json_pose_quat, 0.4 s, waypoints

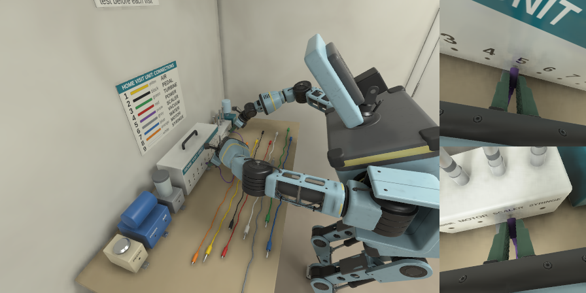R 712 -426 48, 63 -2 -77, -1 -100 1, 12. L 709 -59 49, 63 -15 -76, -1 -98 19, 12. Base. Camera 290 695 729, 35 -75 -56, -93 -37 -9
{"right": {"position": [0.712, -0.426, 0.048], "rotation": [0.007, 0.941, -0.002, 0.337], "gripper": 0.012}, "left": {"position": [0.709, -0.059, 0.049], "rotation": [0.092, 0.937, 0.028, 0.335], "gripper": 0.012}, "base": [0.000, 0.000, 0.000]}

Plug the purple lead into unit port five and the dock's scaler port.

{"right": {"position": [0.725, -0.427, 0.047], "rotation": [0.007, 0.940, -0.003, 0.341], "gripper": 0.000}, "left": {"position": [0.722, -0.060, 0.048], "rotation": [0.093, 0.936, 0.027, 0.339], "gripper": 0.000}}
